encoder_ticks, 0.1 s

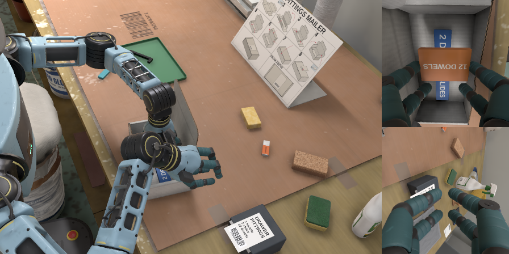R joints 83 65 -65 127 56 -80 59, 539 -225 259, 77 2 -64, 64 1 77, 8, tips 18 -12 131, 19 12 131, -19 12 131, -19 -12 131. L joints 79 13 -77 87 78 -99 74, 463 -10 96, 2 0 -100, -100 -3 -2, 64, tips 19 39 131, 19 -41 131, -19 -29 130, -19 29 130. Torso joints 636. Base. Camera 270 -739 1061, 24 62 -75, 96 -28 8
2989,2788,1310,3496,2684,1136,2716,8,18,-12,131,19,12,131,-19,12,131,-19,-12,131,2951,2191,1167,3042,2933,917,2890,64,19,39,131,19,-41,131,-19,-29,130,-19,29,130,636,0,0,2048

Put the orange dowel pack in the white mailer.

2990,2788,1310,3496,2684,1135,2716,9,18,-13,131,19,12,131,-19,12,131,-19,-12,131,2951,2191,1167,3041,2932,918,2889,49,19,33,131,18,-31,130,-19,-30,130,-19,30,130,636,0,0,2048
